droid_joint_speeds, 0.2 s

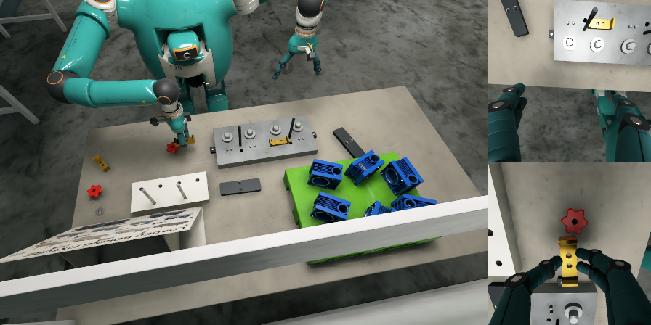R joints 83 40 -68 105 81 -92 -102, 415 -49 76, 0 0 -100, -100 -5 0, 19, tips 0 -19 145, 12 17 146, -12 17 146. L joints 88 113 -68 130 -70 86 -51, 306 380 221, 0 1 -100, 1 -100 -1, 126, tips 0 75 145, 12 -74 147, -12 -74 147. Torso joints 472. Base. Camera 976 89 822, -50 7 -87, 17 99 -1

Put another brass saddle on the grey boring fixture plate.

[0.26, -0.72, -0.05, -0.83, -0.01, -0.05, 0.00, 0.97, 0.000, 0.000, 0.000, 0.000, 0.000, 0.000, 0.000, 0.000, 0.000, 0.00, 0.00, 0.00, 0.00, 0.00, 0.00, 0.00, 0.00, 0.000, 0.000, 0.000, 0.000, 0.000, 0.000, 0.000, 0.000, 0.000, 0.000, 0.000, 0.000, 0.00]
